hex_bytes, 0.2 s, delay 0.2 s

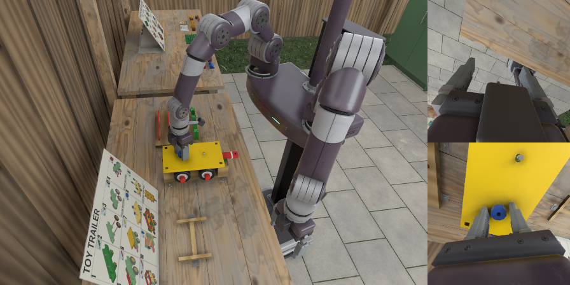R -106 803 777, 0 100 -1, 62 -1 -78, 42. L 220 711 378, 0 100 0, -41 0 91, 94. Base. Camera 1693, 2 69 72, 100 -3 0

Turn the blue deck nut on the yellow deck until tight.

7FF8008008048152658EA800800800800800800000800800800
